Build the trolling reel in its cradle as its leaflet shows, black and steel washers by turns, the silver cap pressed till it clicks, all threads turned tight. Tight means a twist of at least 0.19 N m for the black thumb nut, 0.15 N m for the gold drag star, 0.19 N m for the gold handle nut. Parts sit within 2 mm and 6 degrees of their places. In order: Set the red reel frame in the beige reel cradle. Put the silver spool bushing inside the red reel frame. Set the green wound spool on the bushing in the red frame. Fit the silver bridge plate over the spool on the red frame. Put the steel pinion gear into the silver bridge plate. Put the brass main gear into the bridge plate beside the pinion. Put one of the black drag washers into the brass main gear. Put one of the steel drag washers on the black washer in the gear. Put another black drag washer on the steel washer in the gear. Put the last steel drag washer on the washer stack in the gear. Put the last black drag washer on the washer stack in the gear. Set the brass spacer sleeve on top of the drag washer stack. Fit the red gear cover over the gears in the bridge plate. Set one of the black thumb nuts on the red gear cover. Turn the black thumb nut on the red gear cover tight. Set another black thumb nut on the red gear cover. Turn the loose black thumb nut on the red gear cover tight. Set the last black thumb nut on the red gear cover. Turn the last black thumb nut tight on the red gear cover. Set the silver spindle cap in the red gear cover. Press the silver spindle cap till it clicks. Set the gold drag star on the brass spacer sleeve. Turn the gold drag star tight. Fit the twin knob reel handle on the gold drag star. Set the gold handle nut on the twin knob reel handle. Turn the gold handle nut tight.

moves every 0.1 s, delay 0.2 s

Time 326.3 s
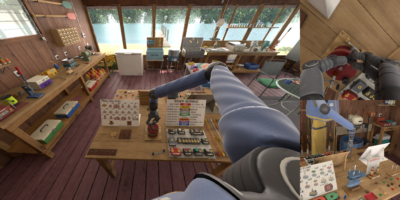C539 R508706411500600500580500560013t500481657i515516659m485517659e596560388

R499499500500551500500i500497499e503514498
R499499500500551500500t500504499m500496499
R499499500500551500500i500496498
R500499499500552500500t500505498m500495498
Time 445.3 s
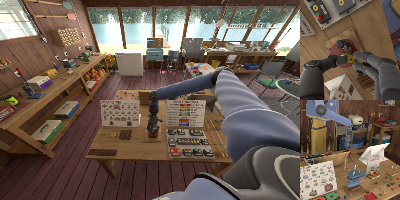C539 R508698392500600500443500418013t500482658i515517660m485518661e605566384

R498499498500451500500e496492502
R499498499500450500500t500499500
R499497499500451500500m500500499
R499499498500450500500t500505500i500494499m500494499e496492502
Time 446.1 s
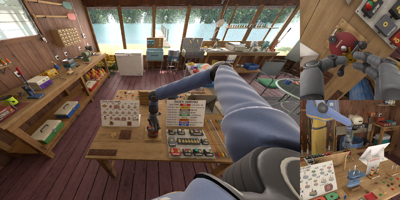C539 R508698392501600500563499422013t500481659i515516660m485518660e601559386

R500499499501549500500t500503498i500497499m500496498e507511497
R500500499500550500500t500504498i500497499
R500499499500550500500i500496499e504509498
R500499499500550500500t500503499i500498499m500497499
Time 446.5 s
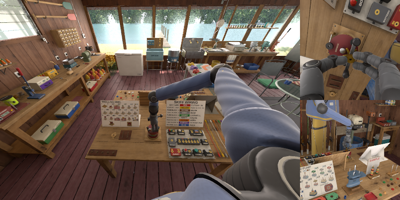C539 R508698392500600500518500402013t500482658i515516659m485518660e602562386

R500499499500549500500t500501500i500499500m500499500
R500499499500541500500t500499500i500501500m500501500
R499499499500506500500t500497500i500503500m500503500e499500500
R498499500500471500500t500497500
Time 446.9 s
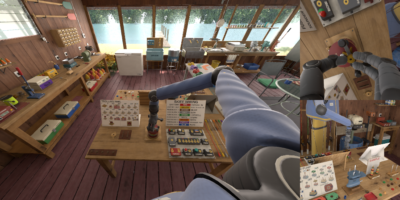C539 R508698392500600500450500413013t500482658i515516660m485518660e605565385

R498498499500453500500i500503500
R499499498500451500500t500499500i500502500
R499498498500450500500t500499500e496492502
R499498499500450500500t500503501i500498501m500497500
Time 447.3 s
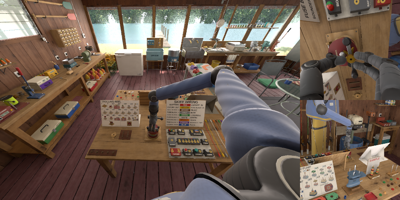C539 R508698392500600499486499401019t500479658i515519660m485521660e604564385

R499498498501450500500t500505501i500495500m500495500e493488503
R499499498500452500500m500495500
R499498499500482500500t500502499i500498499m500498499
R500498499500522500500
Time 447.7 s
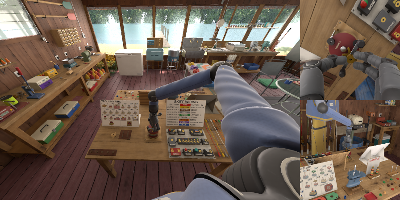C539 R508697392500600500555500417014t500481659i515517660m485518660e601558386

R500499498500545500500t500503498i500498499m500496498e506512497
R500499498500550500500m500495498
R500499499500550500500t500504498i500497499e505511497
R500500499501550500500
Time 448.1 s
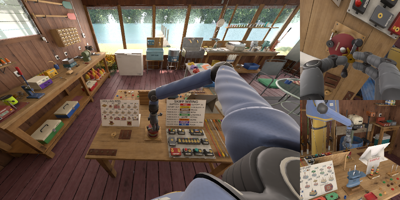C539 R508697392500600499528499404013t500482658i515516660m485518660e602561386

R500500499501549500500t500502499i500498499m500498499e505511497
R500500499500549500500t500499500i500501500m500500501
R500500499500528500500t500498500i500502500m500502500
R499499499500490500500t500497500i500504500m500503500e497497501
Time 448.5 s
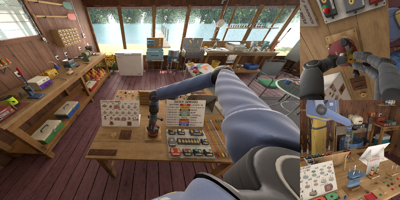C539 R508698392500600500458500409013t500482658i515516660m485518660e604565385

R498498499500462500500t500497500m500503499
R498498499500452500500i500503500m500502500
R499499498500450499500m500501500
R499498499500450500500t500499500e494489503
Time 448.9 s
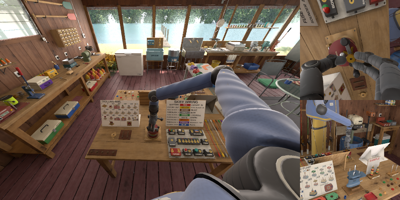C539 R508698392500600500475500403019t500479658i515520660m485521660e604564385

R499498499500450500500t500505501i500495501m500495500
R499498498500450500500
R499498498500455500500i500495500m500495500
R499499498500473500500t500501498i500499498m500498498
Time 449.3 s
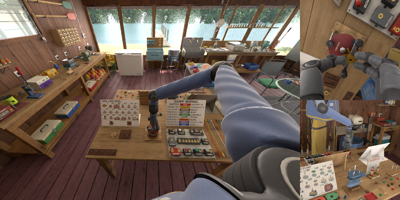C539 R508697392501600500546500411016t500481659i515519660m485519660e601559386

Rt500502498i500500498
Rt500504498i500498499m500496498
hold
R500499498500506500500
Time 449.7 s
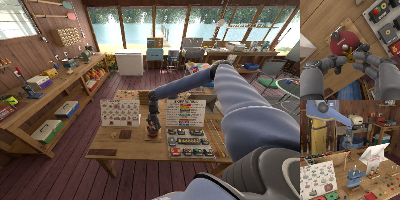C539 R508697392501600500572499431013t500482658i515516659m485518660e600557386

R500499498500524500500t500505498i500497499m500495498
R500499499500541500500t500506497
R501499499500548500500i500496498m500494497e506511497
R501499498501550500500t500507497
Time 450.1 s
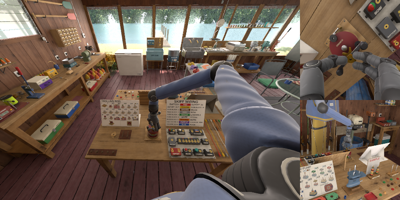C539 R508697392500600500555499417012t500482659i515516660m485517660e601559386

R500499498501550500500i500495498m500493497
R500499498500550500500t500506497i500496498m500494497e506510497
R500499499500549500500t500502499i500499499m500498499
R500500499500546500500t500499500i500501500m500501500
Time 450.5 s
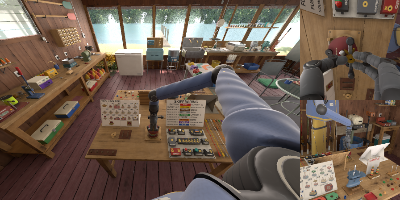C539 R508697392500600500487500401012t500482659i515516660m485517661e604563385

R500500499500517500500t500498500i500502500m500502500e501504499
R499499499500480500500t500496500i500504500m500504500
R498498499500457500500
R498498499500451500500i500503500e496492502
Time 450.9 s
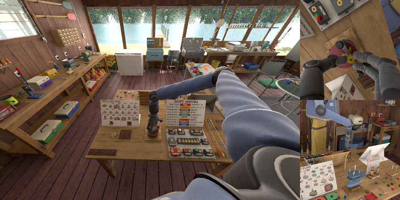C539 R508697392500600500449500414015t500481659i515517660m485519661e605566384

R499499498500450500500t500499500
R499498498500450500500
R499499498500450500500t500505500i500495500m500494499e496491502
R498498499500449500500i500495500
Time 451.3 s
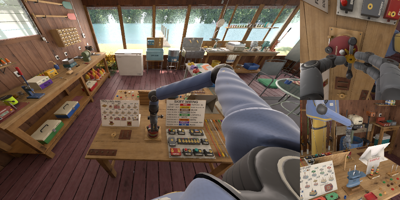C539 R508698392500600500517500401021t500478658i515521660m485522661e603563385

R499498499500471500500i500495500
R500499498500511500500t500501498i500500499m500499499
R501499499501540500500i500500499e504508498
R501499499501550500500t500503499i500498499m500498499
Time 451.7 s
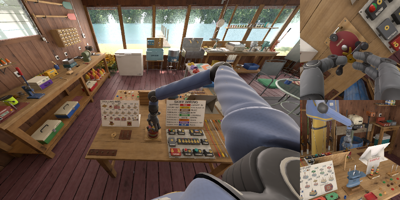C539 R508698392500600499563499422013t500481659i515517660m485517660e601560386

R501499499500550500500t500504499i500497499m500497499
R500498499500550500500m500496498e506510497
R500499498500549499500t500502499i500499499m500497498
R500499498500549499500t500500499i500500499m500499500
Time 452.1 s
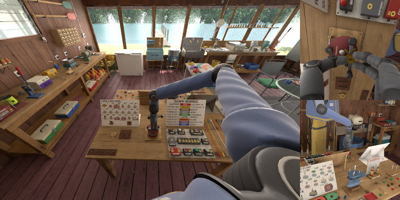C539 R508697392500600500498500400013t500482658i515516659m485518660e604562385

R499499498500537500500t500498500i500502500m500501500e504507498
R499499499500502500500t500497500i500503500m500503500
R499498499500469500500t500497500
R498498499500453500500t500498500i500503500e496493502
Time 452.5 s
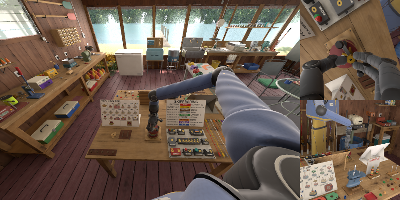C539 R508697392500600500444500417014t500481658i515517659m485519660e605566384

R498499499500450500500i500502501
R499499499500450500500t500499501i500502501e496491502
R499498498500451500500t500504501i500498501m500496500
R499498498500450500500t500505501i500495500m500495500
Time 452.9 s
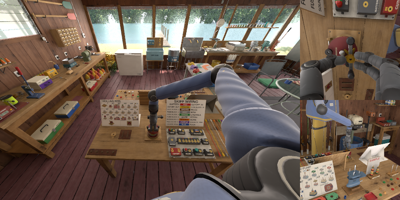C539 R508697392501600500506500400020t500478658i515520660m485521660e603563385

R499498498500453500500m500495500e497490502
R500499499500486500500t500501499i500499499m500499499
R500499499500525500500t500501498
R500499499500547500500t500503498i500499499m500497498
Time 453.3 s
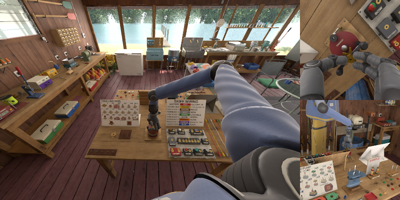C539 R508696392501600500566500425013t500482659i515516660m485518661e601557386

R501499498500550500500i500498499e506510497
R501499498500550500500
R500499498501550500500t500503499i500498499
R500500498501550500500t500501499i500499499m500498499e505512497
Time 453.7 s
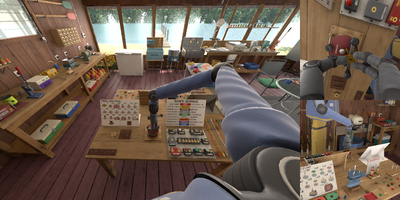C539 R508697392500600499509499400013t500482658i515517659m485518660e603562385

R500499499500549500500t500499500i500501500m500501500
R499499499500524500500t500498500i500502500m500502500
R499499499500486500500t500497500i500503500m500503500
R498498499500460500500i500503500e497491502
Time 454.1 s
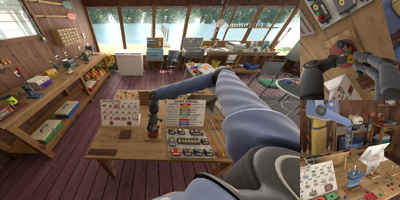C539 R509697392500600500444500417014t500482658i515517659m485519660e605565384

R499498499500451500500t500498500
R498498499500450500500i500502501
R499499498500451500500e496492502
R499498498500450500500t500505501i500496501m500495500
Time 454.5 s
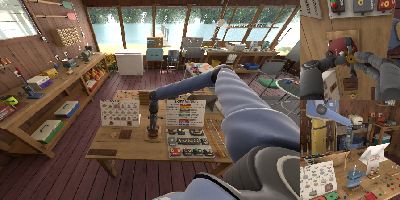C539 R508697392500600500495500400019t500479658i515520659m485521660e604563385

R499498498500449500500
R499498499500456500500i500495500m500495500e495491502
R499499498500476500500t500501499i500499499m500499499
Rt500501498m500499498
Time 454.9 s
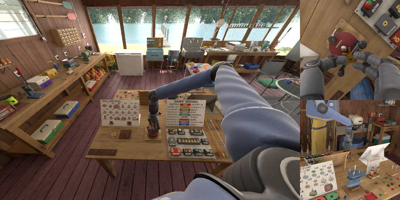C539 R508697392500600500562499422013t500482659i515517660m485518661e602560386

R500499498500499500500t500504498i500498499m500496498
hold
hold
R500499499501520500500i500497498
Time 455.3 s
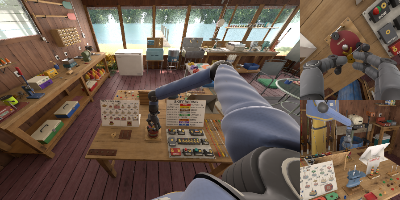C539 R508697392500600499572499431013t500482658i515516660m485518660e601558386

R500499499501540500500t500505498m500496498
R501499498500549500500t500505497i500496498m500495497e506512497
R501499498500550500500t500506497m500494497
R500499498500550500500i500495498
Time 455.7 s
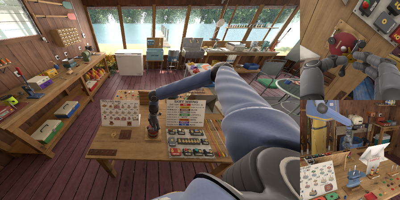C539 R508697392500600500543500410013t500482659i515516660m485518660e602560386

R500499498500550500500e506510497
R500499498500549499500t500503499i500498499m500497499
R500499498500549499500t500499500i500501500m500501500
R499500499500525500500t500498500i500502500m500502500
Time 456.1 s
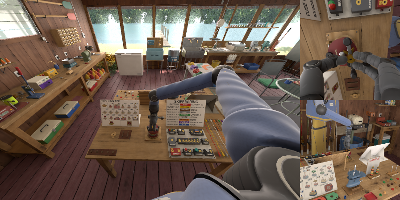C539 R508697392500600500473500404012t500482659i515516660m485518660e604564385

R499500499500486500500t500496500i500504500m500504500e501498500
R499499499500459500500
R498498499500451500500i500503500e495489503
R498498499500451500500
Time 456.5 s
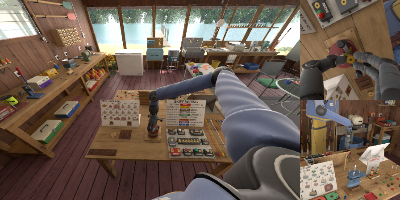C539 R508698392501600500461500408018t500479659i515519660m485520661e605566384

R499498499500451500500
R500498498500451500500t500506500i500495500m500494499e498492501
R499499498500450500500
R498498499500462500500
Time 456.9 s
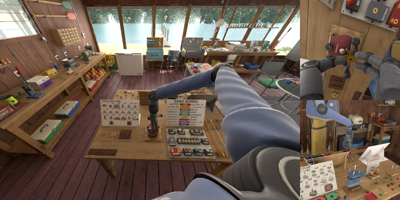C539 R508697392501600500530499405020t500478659i515520660m485521661e603561386

R500499498500499500500t500501498i500500499m500500499e500499500
R500499498500534500500t500501498m500499498
R501499498500549500500t500504498i500498498m500497498
R501499499500550500500i500497499
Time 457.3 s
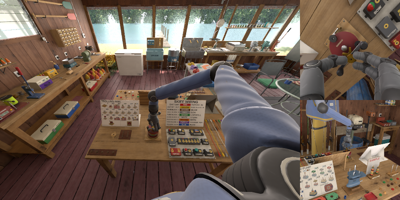C539 R508697392501600500555499416013t500482658i515517660m485518660e601559386

R501499499501550500500m500497499e506510497
R500499498501549500500i500497499m500497499
R500499498500549500500t500501499i500499499m500499499
R500499499500545500500t500499500i500501500m500501500e503508498
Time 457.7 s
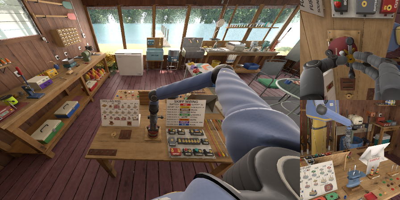C539 R508697392500600500485500401013t500482658i515517660m485518659e604563385

R500499499500514500500t500497500i500502500m500502500
R499499499500476500500t500497500i500503500m500503500
R498499499500455500500
R498499499500451500500t500498500m500501500e496492502
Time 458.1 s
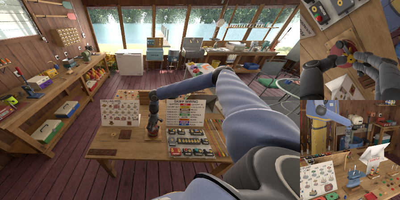C539 R509697392500600500450500413016t500480658i515518660m485519659e605565384

R498499498500451500500i500501500
R498498498500451500500t500501501i500500501m500500501
R499498498500450500500t500505501i500496501m500496501e496491502
R499498499500450500500t500505500
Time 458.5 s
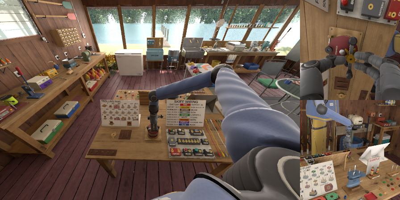C539 R508698392500600500518500402020t500478658i515520659m485521659e603563385

R500498499500472500500i500496500m500495500
R500499498500512500500t500501498i500499499m500499499
R501499498501541500500t500501498i500499498m500499498e504507498
R501499499501550500500t500504498i500497498m500497498
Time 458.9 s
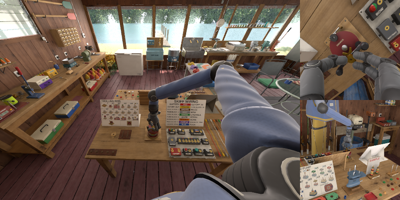C539 R508697392500600499563499422013t500482659i515517661m485518661e601559386

R500499499500550500500
R500499499500549500500m500495498
R500499498500549500500t500503499i500498499m500497499e505510497
R500499498500549500500t500500499i500499500m500499500
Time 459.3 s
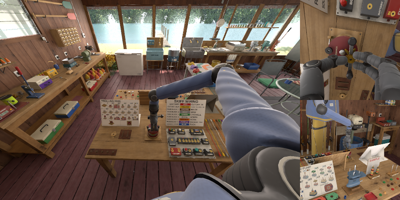C539 R508696392500600500498500400013t500482658i515516660m485518660e604562385

R499499499500538500500t500498500i500501500m500501500
R499499499500502500500t500497500i500503500m500503500
R499499499500469500500t500497500e496493502
R498499499500453500500i500503500
